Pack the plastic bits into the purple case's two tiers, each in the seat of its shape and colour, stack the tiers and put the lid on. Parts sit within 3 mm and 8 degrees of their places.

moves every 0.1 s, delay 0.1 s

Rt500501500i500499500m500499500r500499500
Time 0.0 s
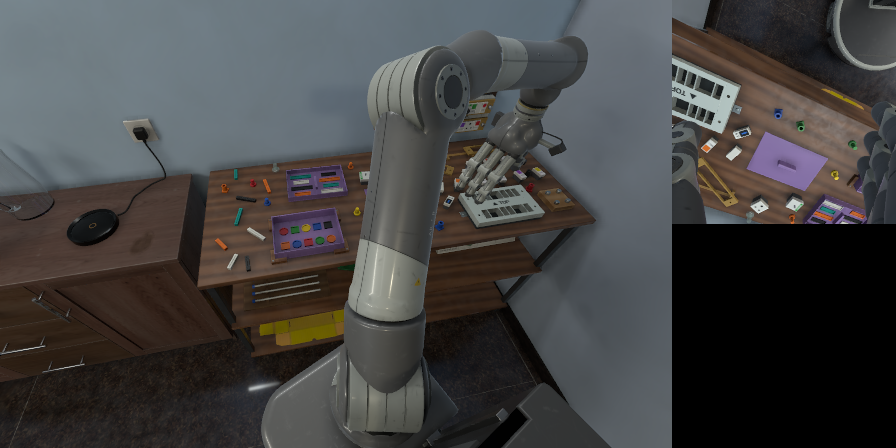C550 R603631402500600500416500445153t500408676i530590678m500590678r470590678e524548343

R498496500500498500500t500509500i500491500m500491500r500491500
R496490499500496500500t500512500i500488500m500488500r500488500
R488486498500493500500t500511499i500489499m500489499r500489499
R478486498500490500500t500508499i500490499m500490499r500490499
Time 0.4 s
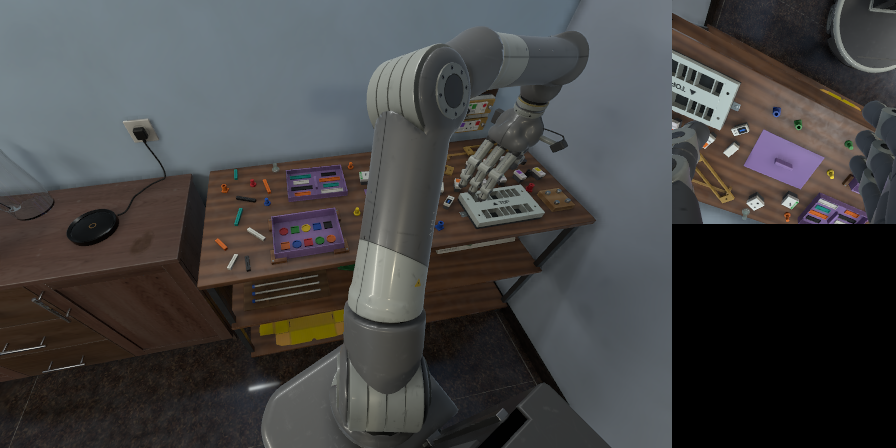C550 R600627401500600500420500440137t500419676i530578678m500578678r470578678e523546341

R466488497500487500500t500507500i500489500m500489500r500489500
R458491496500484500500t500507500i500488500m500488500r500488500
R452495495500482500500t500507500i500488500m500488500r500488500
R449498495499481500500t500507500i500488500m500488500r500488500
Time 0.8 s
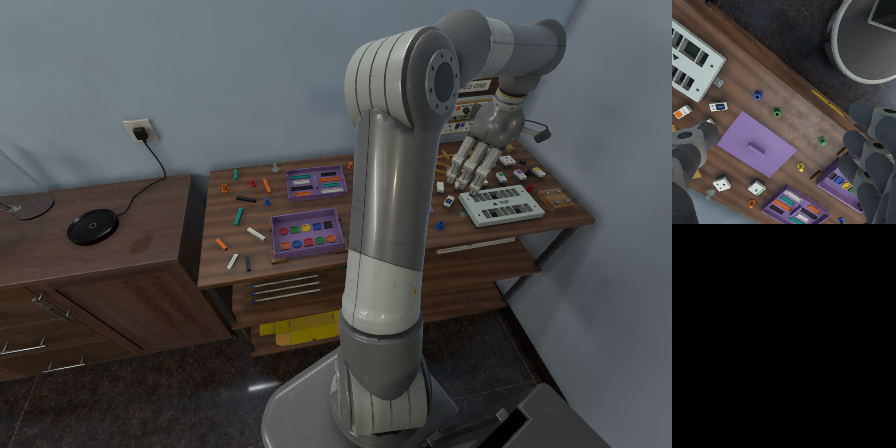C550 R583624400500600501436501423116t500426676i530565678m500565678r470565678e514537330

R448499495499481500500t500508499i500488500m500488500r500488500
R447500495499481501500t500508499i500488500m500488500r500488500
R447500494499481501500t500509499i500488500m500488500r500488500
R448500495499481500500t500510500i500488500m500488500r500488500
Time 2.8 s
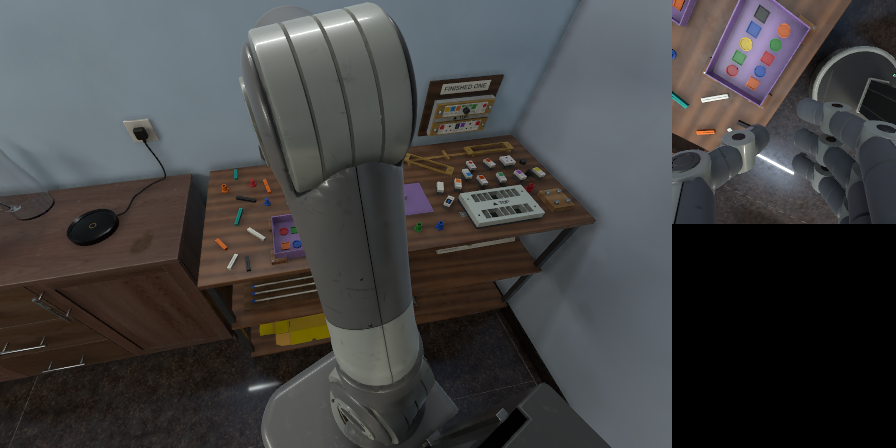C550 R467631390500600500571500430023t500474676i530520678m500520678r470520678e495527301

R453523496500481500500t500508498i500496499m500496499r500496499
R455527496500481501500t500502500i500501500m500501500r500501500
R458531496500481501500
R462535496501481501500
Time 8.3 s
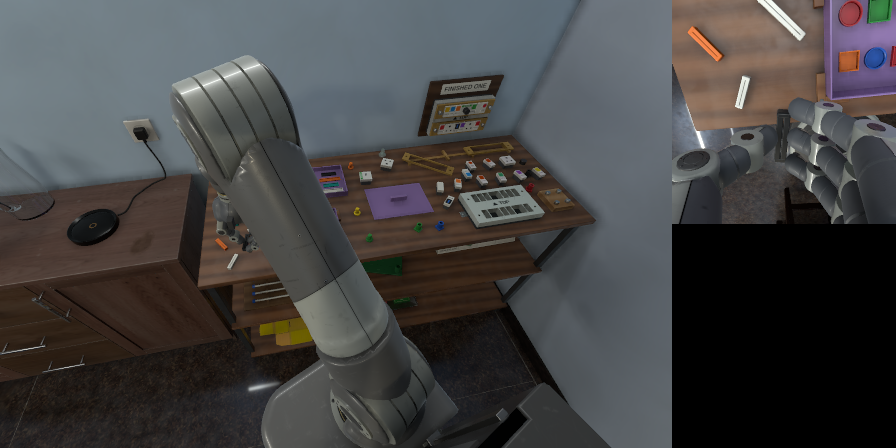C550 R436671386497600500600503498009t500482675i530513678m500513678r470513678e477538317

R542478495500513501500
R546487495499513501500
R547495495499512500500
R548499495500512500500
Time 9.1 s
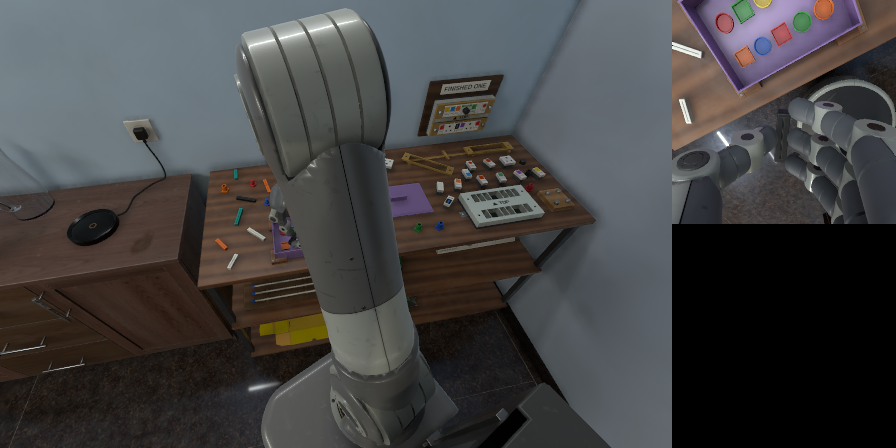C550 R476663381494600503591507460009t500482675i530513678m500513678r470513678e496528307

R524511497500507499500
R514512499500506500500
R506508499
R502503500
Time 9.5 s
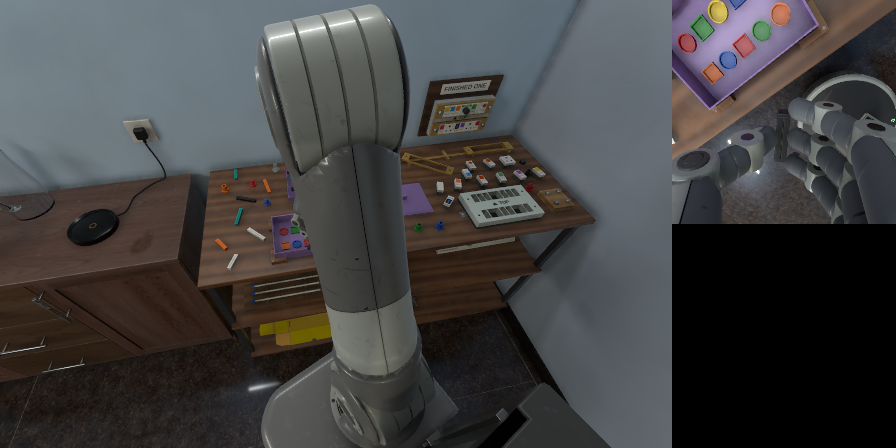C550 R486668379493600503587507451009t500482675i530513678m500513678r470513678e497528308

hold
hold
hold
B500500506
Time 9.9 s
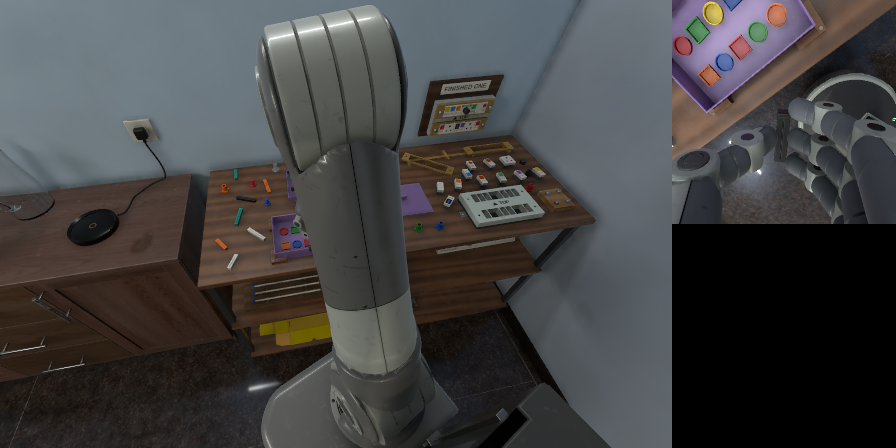C550 R486668379494600503587507451009t500482675i530513678m500513678r470513678e497529308

B500500517
B500500530
R499500499 B500500541
R499500499m500494498 B500500551
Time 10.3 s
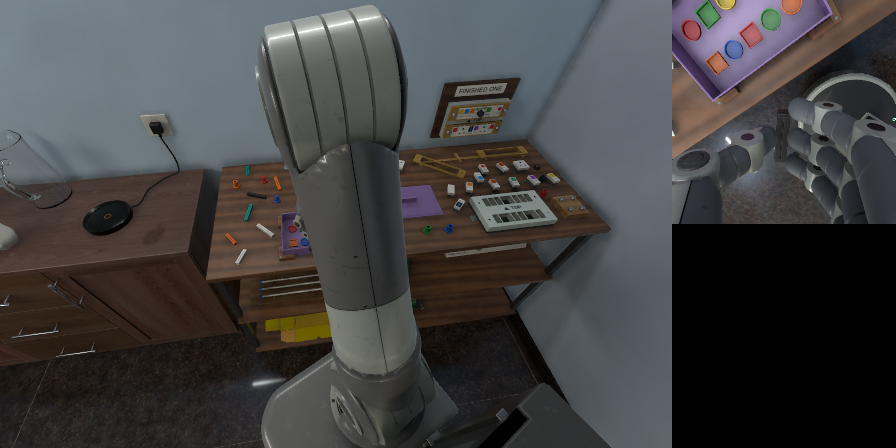C550 R486668379494600503587507451009t500482675i530513678m500513678r470513678e497529308

B500500560
R499499500 B500500567
B500500572
B500500575
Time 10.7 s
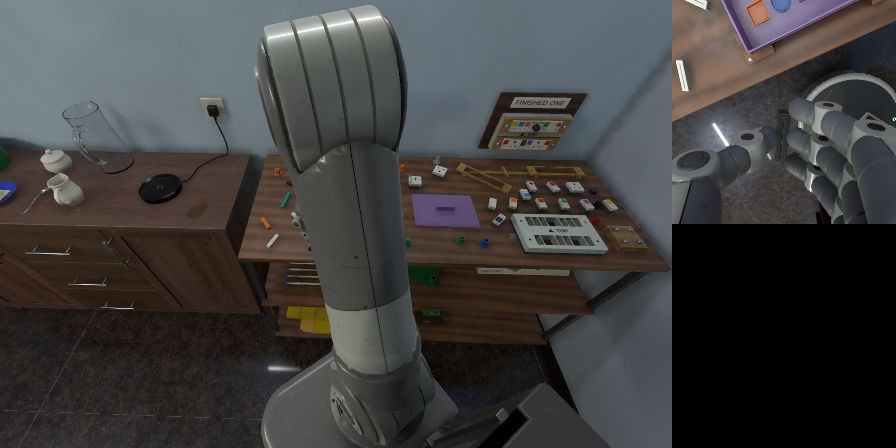C550 R485668379494600503587507451009t500482675i530513678m500513678r470513678e497528308

B500500576
B500500575
B500500572
B500500567
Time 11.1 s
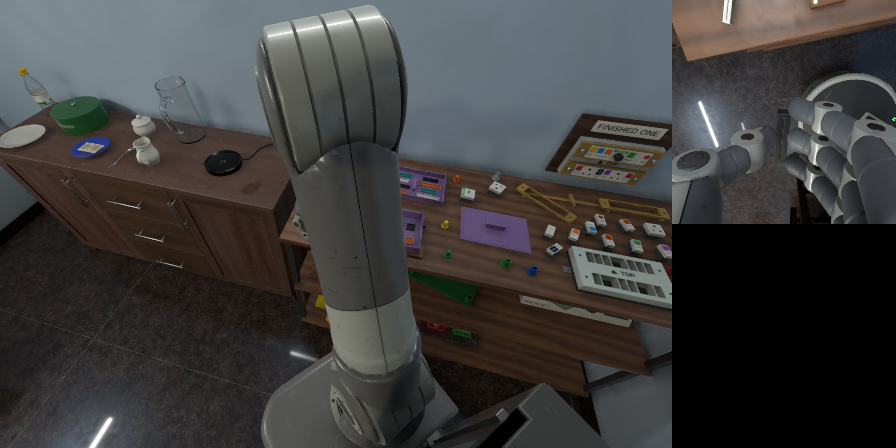C550 R485668379494600503587507451009t500482675i530513678m500513678r470513678e497529308

B500500561
B500500553
B500500543
B500500533
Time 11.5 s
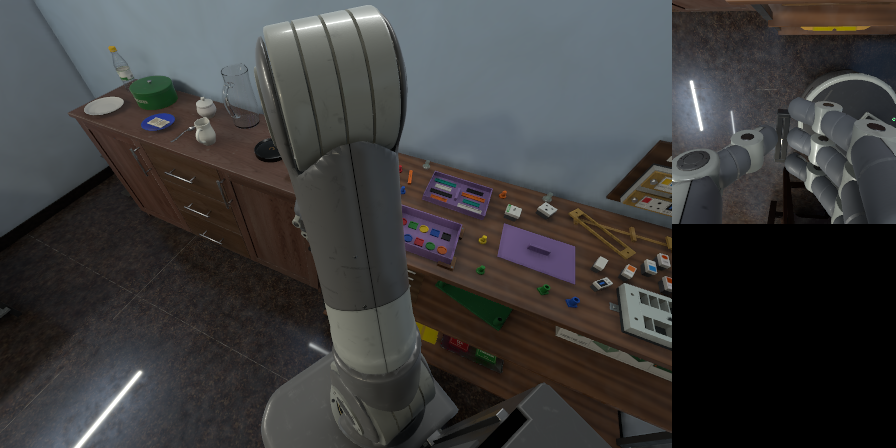C550 R485668379494600503587507451009t500482675i530513678m500513678r470513678e497529308

R501500500 B500500521
B500500509
B505500501
R501500500 B516500499
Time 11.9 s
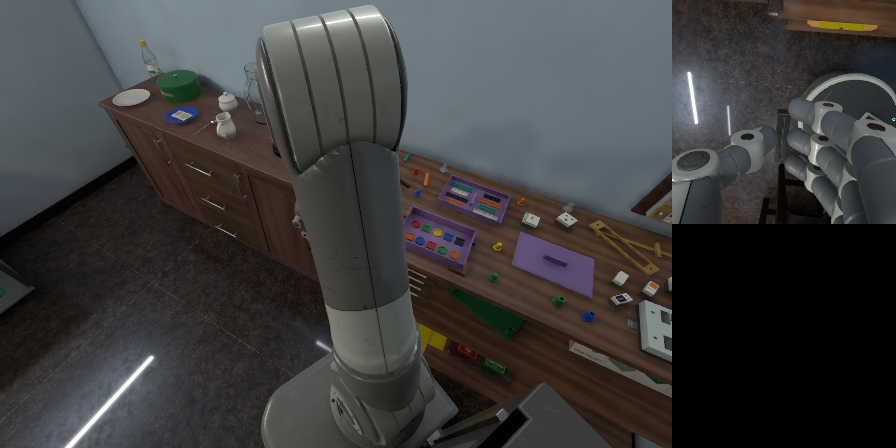C550 R485668379494600503587507451009t500482675i530513678m500513678r470513678e497528309

B528500499
B539500500
B548500500
Ri500497499m500493497 B555500500
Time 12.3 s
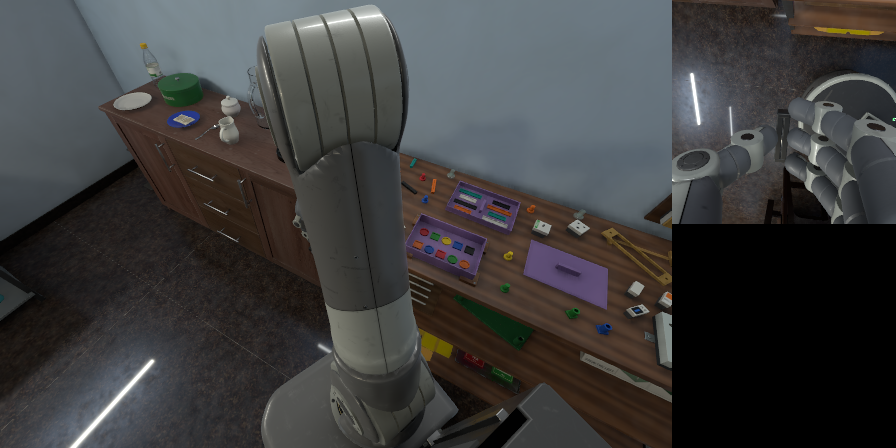C550 R485668379494600503587507451009t500482675i530513678m500513678r470513678e497528308

B560500500
B564500500
B565500500
B563500501
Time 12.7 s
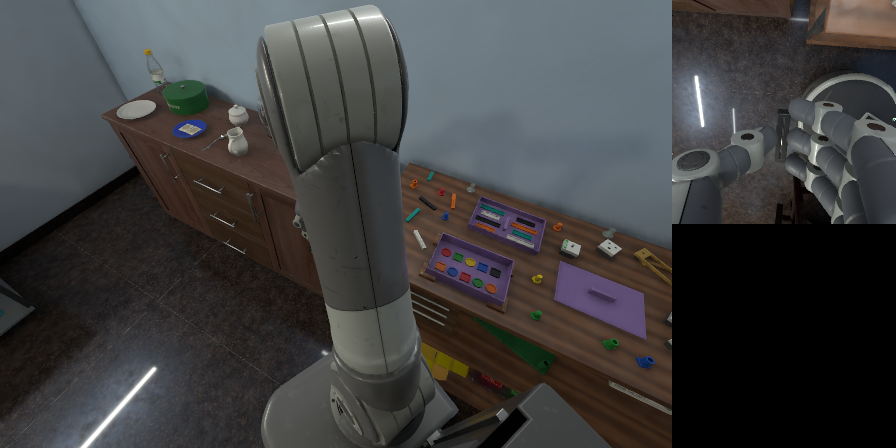C550 R486668379494600503587507451008t500482675i530513678m500513678r470513678e497528308

R500500500 B558500501
B552500500
B544500500
B534500500
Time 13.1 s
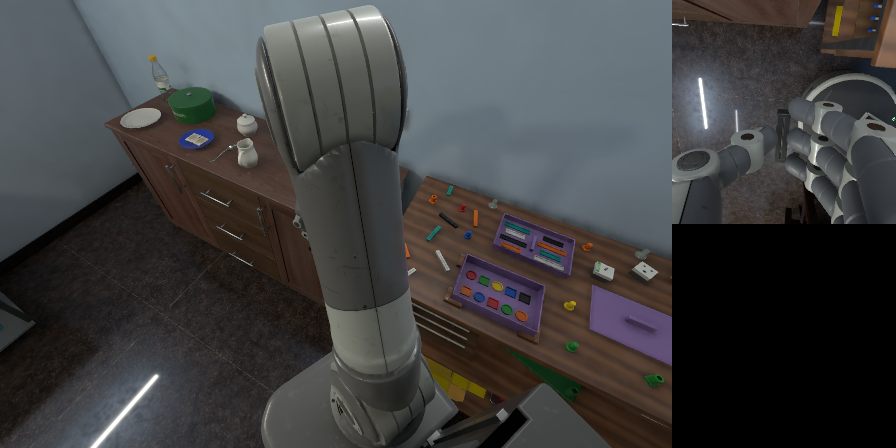C550 R486668379494600503587507451008t500482675i530513678m500513678r470513678e497529308

B523500500
B511500500
B503500497
B500500490
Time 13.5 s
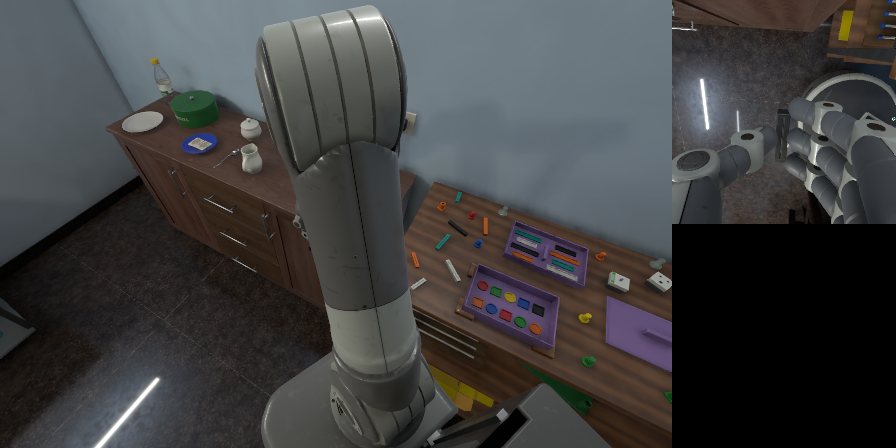C550 R486668379494600503587507451008t500482675i530513678m500513678r470513678e497529308

B501500481
B502500472
R501500501 B503500463
B503500455
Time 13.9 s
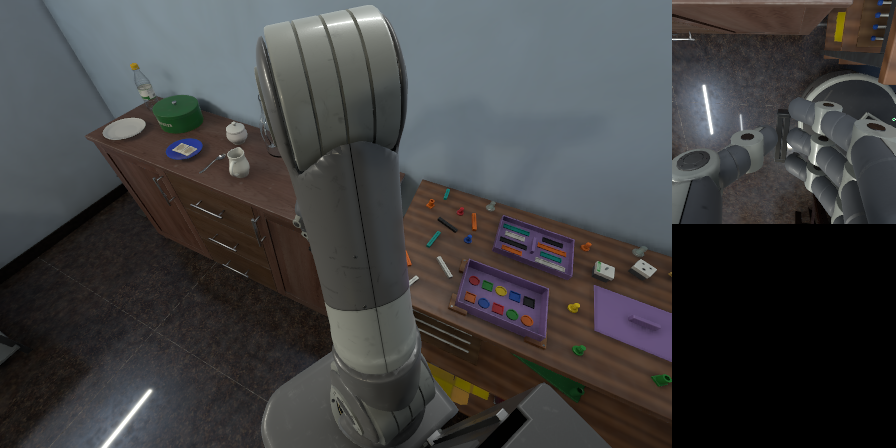C550 R486668379494600503587507451008t500482675i530513678m500513678r470513678e497529308

B504500448
B505500442
B505500436
R501500500 B505500431
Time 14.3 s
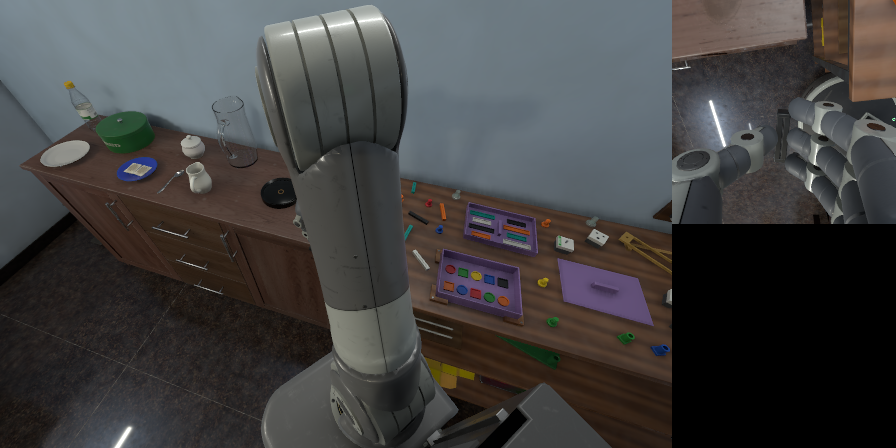C550 R486668379494600503587507451008t500482675i530513678m500513678r470513678e497529308

B506500426
R501500500500501500500 B506500423
B506500421
B506499419
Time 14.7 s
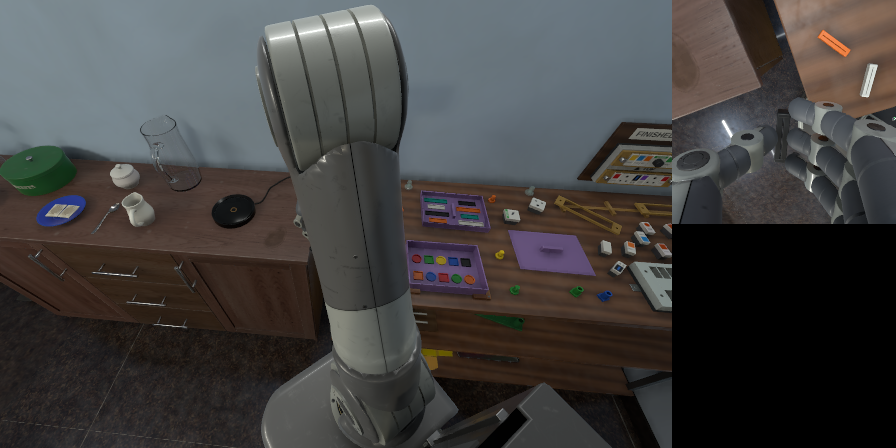C550 R486668379494600503587507450008t500482675i530513678m500513678r470513678e497529308

B506499419
B506499420
B507500422
B506500425
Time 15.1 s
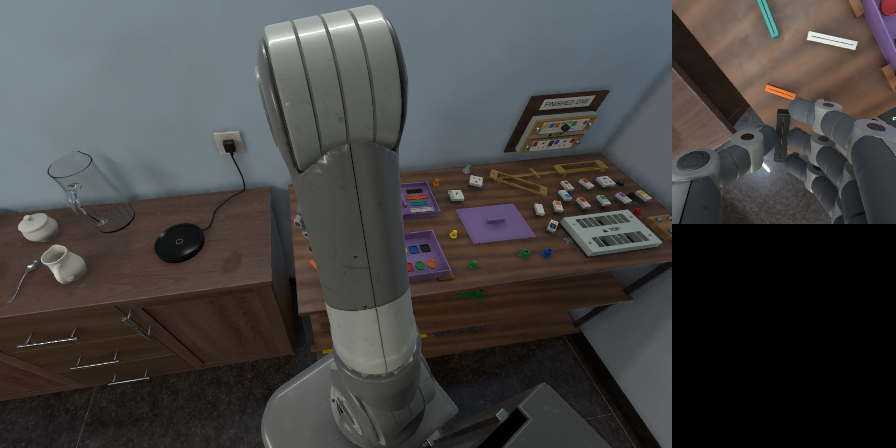C550 R486668379494600503587507450008t500482675i530513678m500513678r470513678e497529308

B506500428
B505500433
B505500439
B504500445
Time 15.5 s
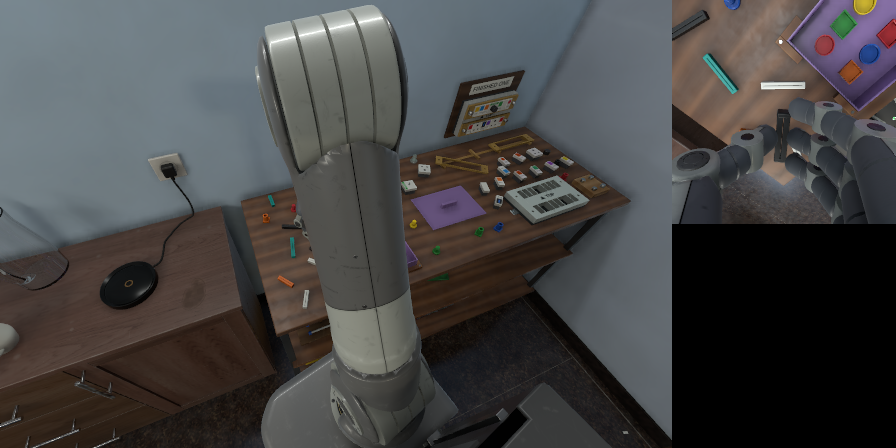C550 R486668379494600503587507450008t500482675i530513678m500513678r470513678e497529308

R499500500 B504500452
B503500460
B503500469
B502500477
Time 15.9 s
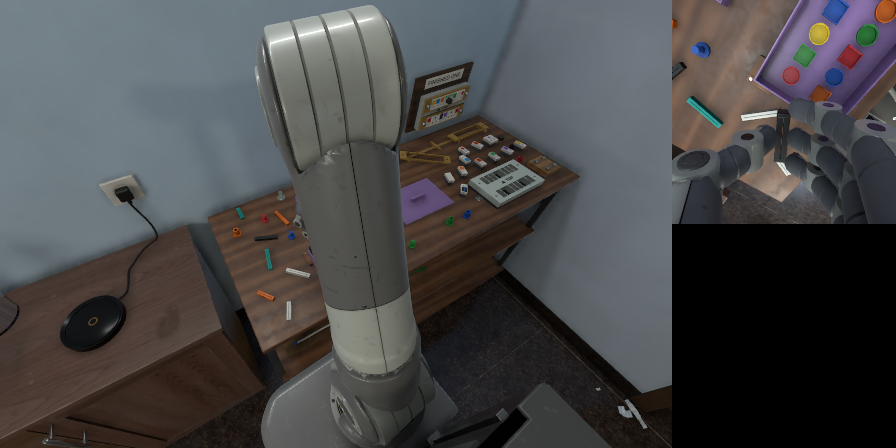C550 R486668379494600503587507450008t500482675i530513678m500513678r470513678e497529308

B501500485
R499500499
hold
R499500500500499499500
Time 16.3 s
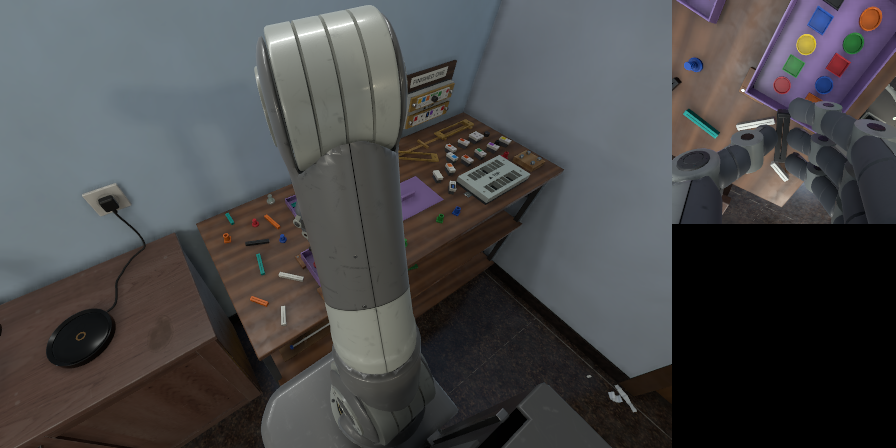C550 R485668379494600503587507450008t500482675i530513678m500513678r470513678e497529308

R500500500
R500500500500500500500
hold
hold
R500498500
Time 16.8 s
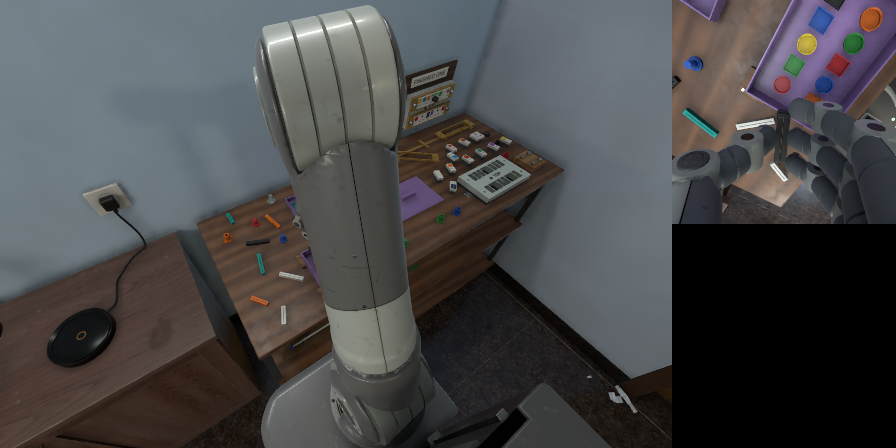C550 R485668379494600503587506451008t500482675i530513678m500513678r470513678e497529308

R500495502500501500500
R501490507500502500500
R501486513500502500500
R502486525500504501500
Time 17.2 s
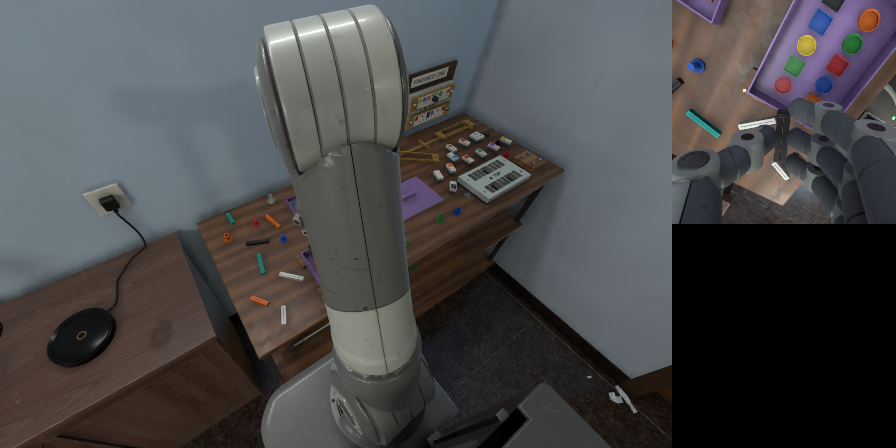C550 R486665381494600503586507449008t500482675i530513678m500513678r470513678e498528308

R503489537501506501500
R504494547501506501500
R504497553501507501500
R504499554501507501500
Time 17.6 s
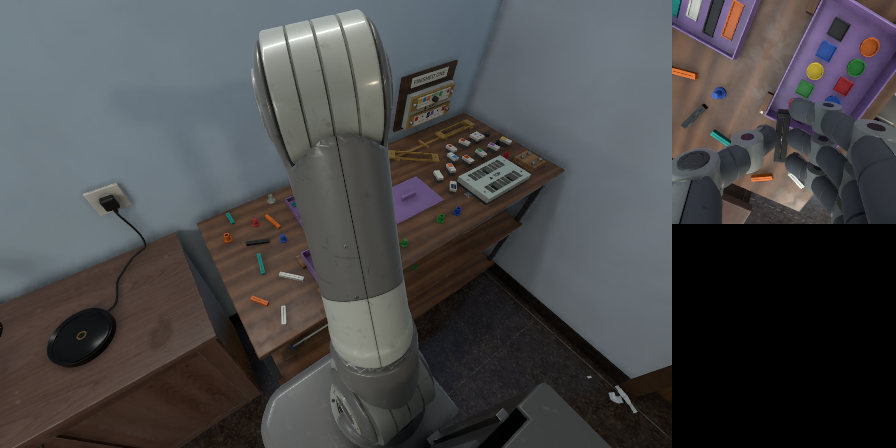C550 R487661399493600504581508442008t500482675i530513678m500513678r470513678e494533319

R504500554501507501500
R505500554502507501500
R505501554502508501500
R504502553502508501500
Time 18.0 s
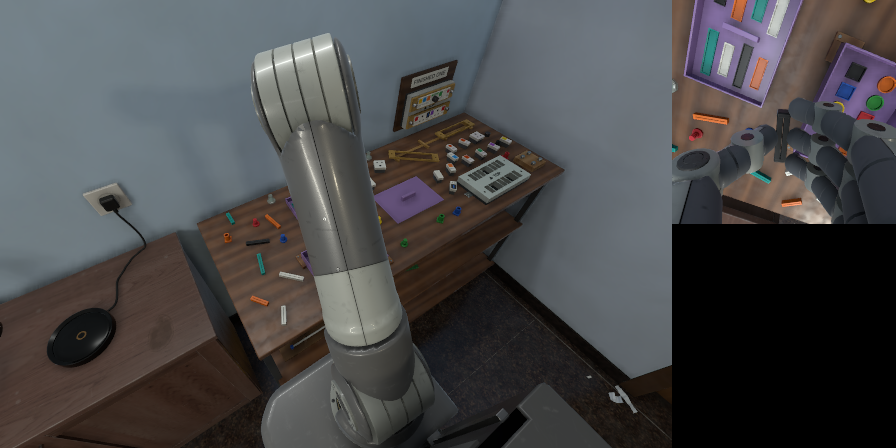C550 R489661423493600506574509434008t500482675i530513678m500513678r470513678e490544335

R504505553502507501500
R504509553502507502500
R504514552502507502500
R504522549502507501500
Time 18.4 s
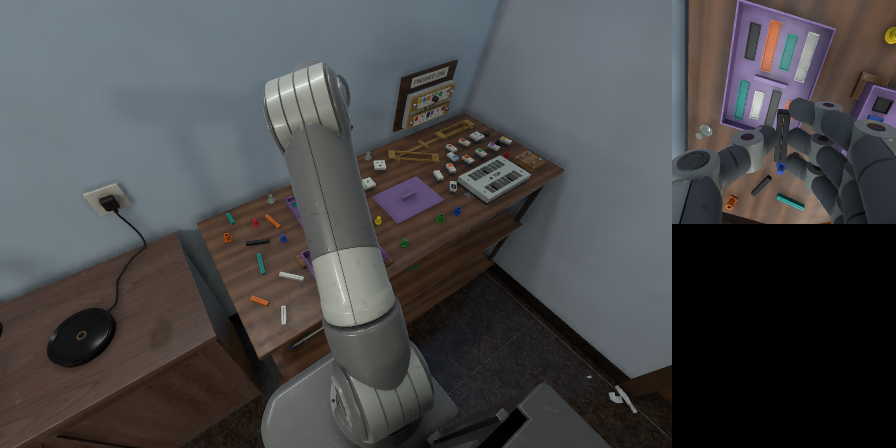C550 R491664446492599508566511426008t500482675i530513678m500513678r470513678e490560351

R503529544502507501500
R502537537503508501500
R502542530503508501500
R501543520503507501500
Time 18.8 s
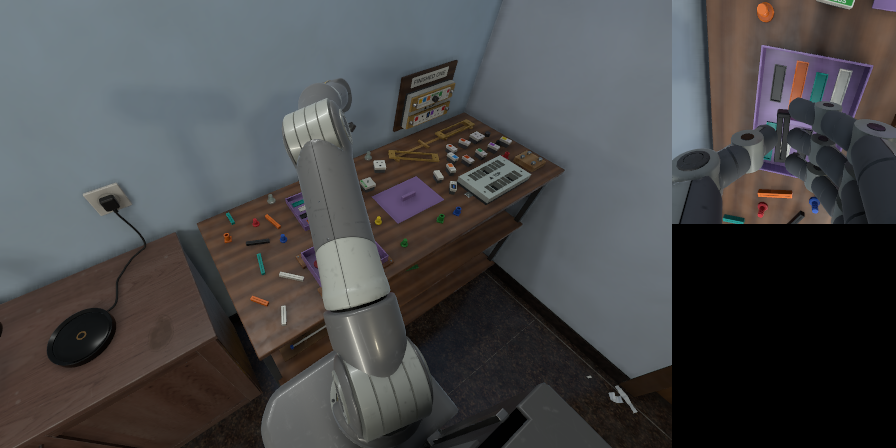C550 R493678464492599510557513419008t500482675i530513678m500513678r470513678e492581364

R501540512502506501500
R500531505502504501500
R500522502502503500500
R500511501
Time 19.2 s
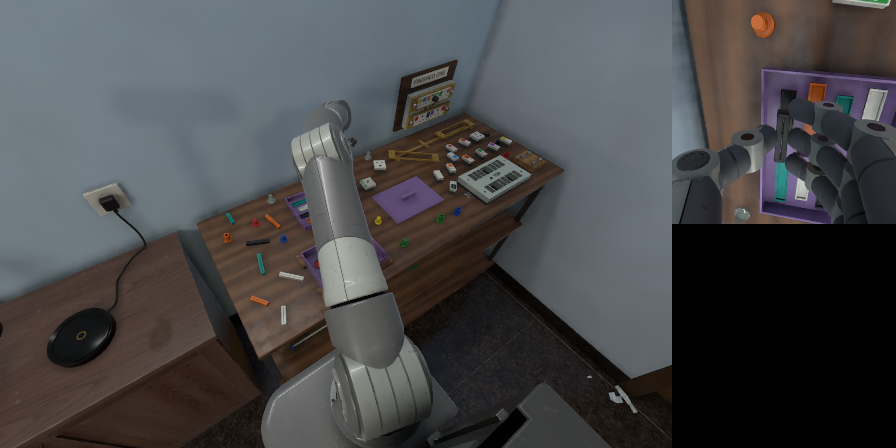C550 R493693469492599513551515415008t500482675i530513678m500513678r470513678e492590368

hold
hold
hold
R501506499500499500500
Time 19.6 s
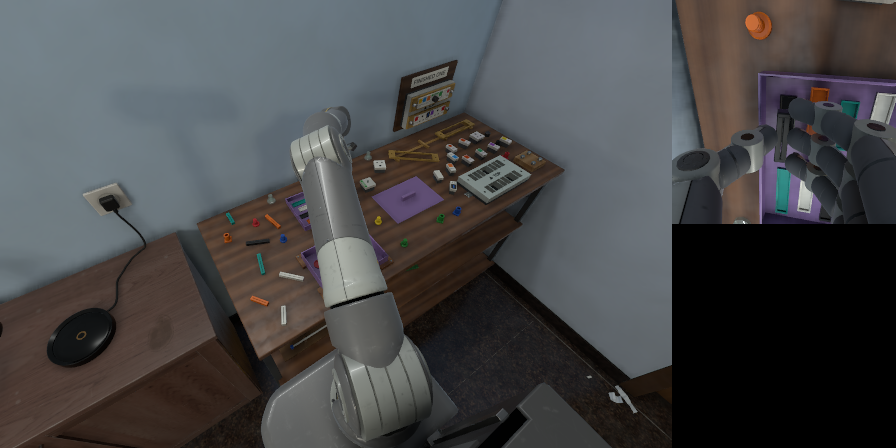C550 R493695469492599513550516415008t500482675i530513678m500513678r470513678e492590368

R502512500499497500500
R502514501
R501511501
R501508500500499499500
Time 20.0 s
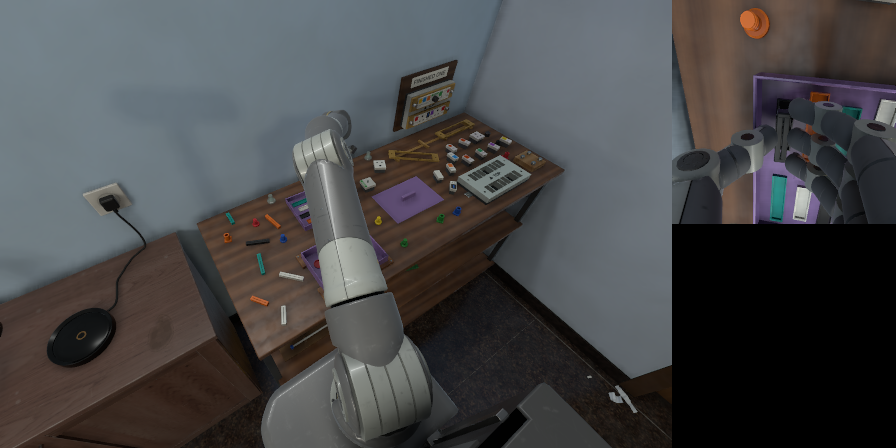C550 R493700469492599512552515416008t500482675i530513678m500513678r470513678e493594369

R501506500
R500504500500500500500
Rt500506498i500498500m500494498r500498500
Rt500502499i500499500m500498499r500499500
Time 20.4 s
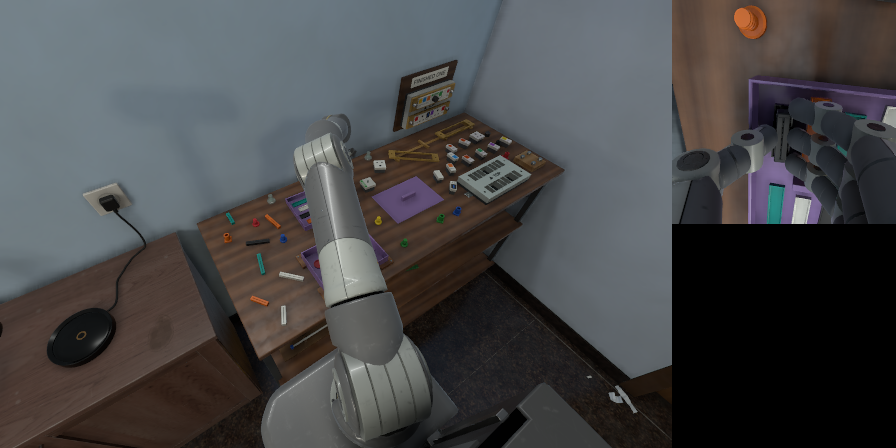C550 R494702469492599512553514416008t500482675i530513678m500513678r470513678e493596370

R500499500t500499500i500501500m500501500r500501500
R501498500t500498500i500502500m500502500r500502500
R501497500t500497500i500503500m500503500r500503500
R500495500
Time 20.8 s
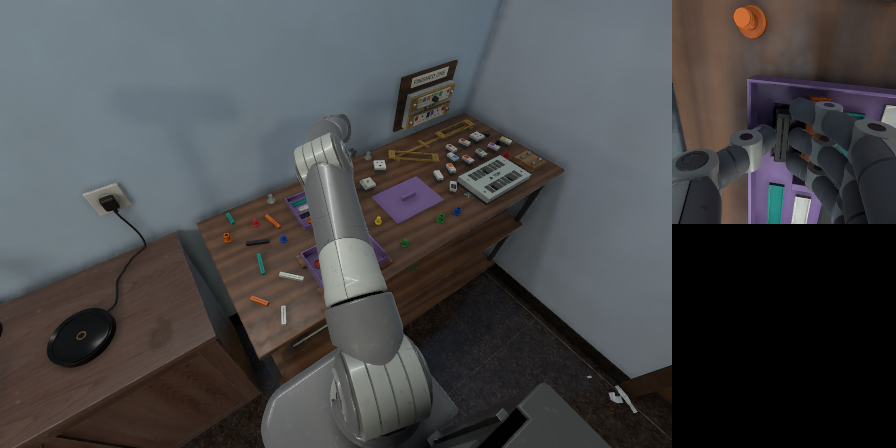C550 R494702469492599512553514416012t500480676i530514678m500515678r470514678e493595370

R500494500
R500495500t500501500i500503500m500503500r500503500
Rt500501500i500503500r500503500
Rt500501500r500503500
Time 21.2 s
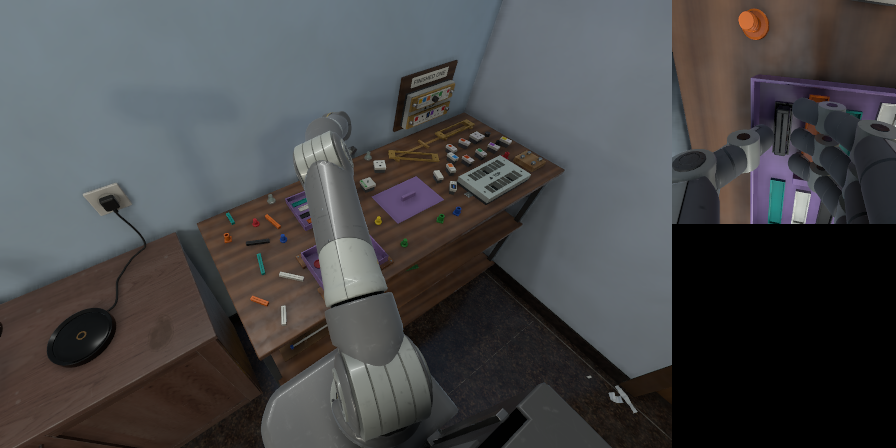C550 R494700469492599512553514416016t500479676i530517678m500517678r470517678e493594369

Rt500499500
R500499499t500499500i500501500
R500494500
R499488500500498500500
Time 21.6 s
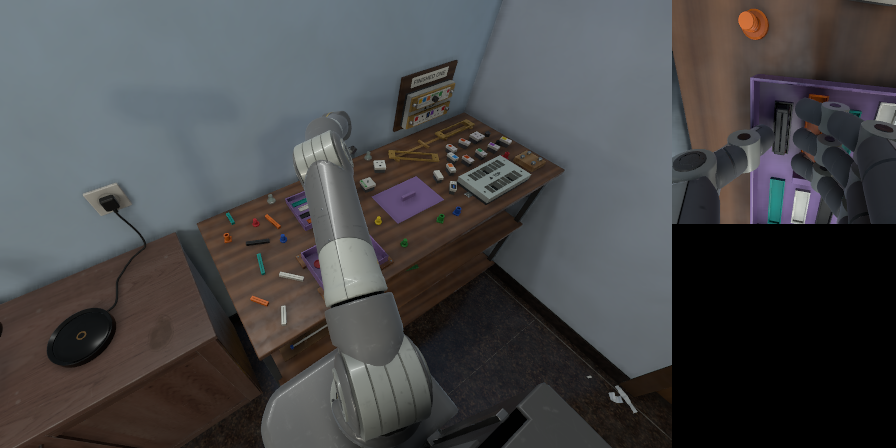C550 R494699469492599512553514416018t500478676i530519678m500519678r470519678e493593369

R497483497500492500500
R493480494499486499500t500499500i500502500m500502500r500502500
R485481490499481499500
R478485485498477499500
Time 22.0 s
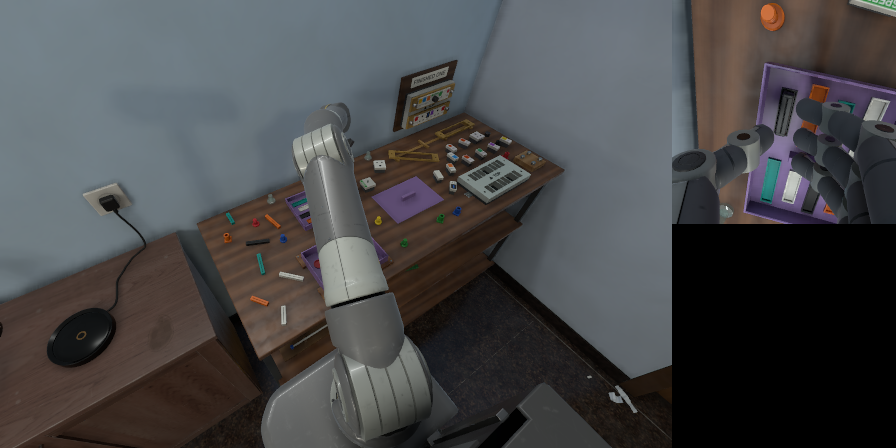C550 R490691467491599510568513428019t500478676i530520678m500520678r470520678e492588367

R474489480498475498500t500499500
R471492479498474498500e493484491
R470496478499473498500
R471498478499473498500
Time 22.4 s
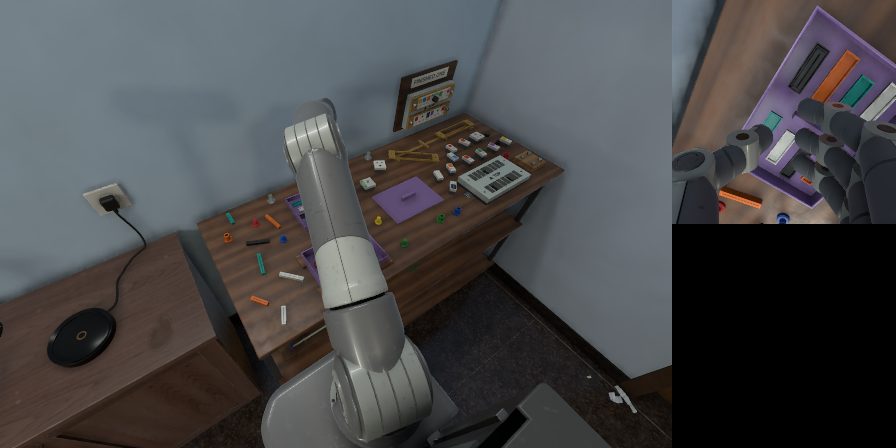C550 R478687458491600505591510460021t500477676i530521678m500521678r470521678e489580363

R470499478499473498500
R469499478499474498500
R470500478499474498500
R470501478499473498500
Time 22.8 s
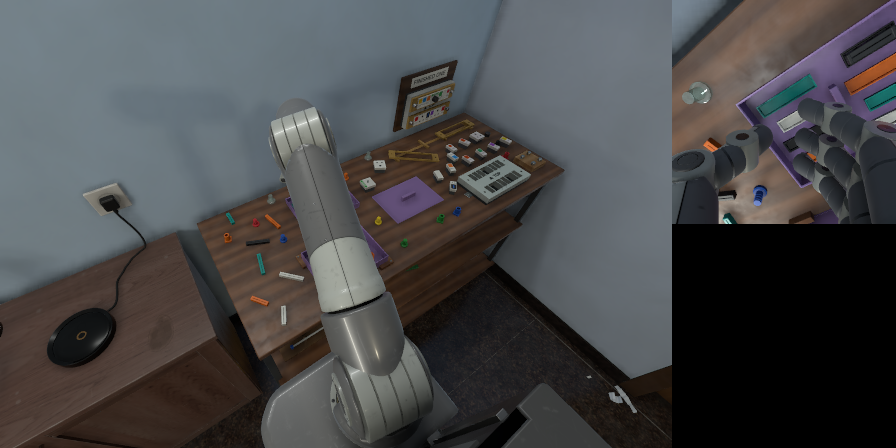C550 R465687448493600500600507500021t500477676i530521678m500521678r470521678e484576359

R470501478500473498500
R470502478500474498500
R470504477500474498500
R471507479501474498500
